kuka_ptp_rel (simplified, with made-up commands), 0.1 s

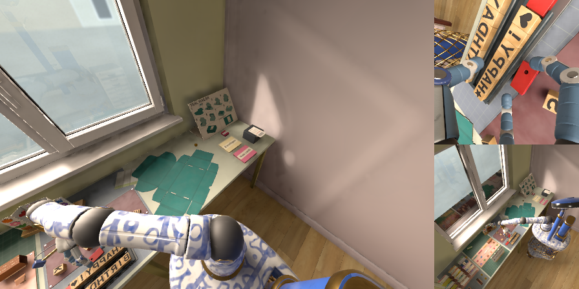R joints -44 76 -24 42 41 99 24, 434 368 809, -59 -1 -81, 81 1 -59, 72, tips 0 -44 147, 38 22 146, -38 22 146. Torso joints 508. Base. Head -46 44. Camera -3 92 1537, 50 -52 -69, -72 -69 0

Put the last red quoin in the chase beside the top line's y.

PTP_REL {A1 0.06, A2 0.14, A3 0.05, A4 0.02, A5 0.10, A6 -0.19, A7 0.13}
GRIP(72.9)
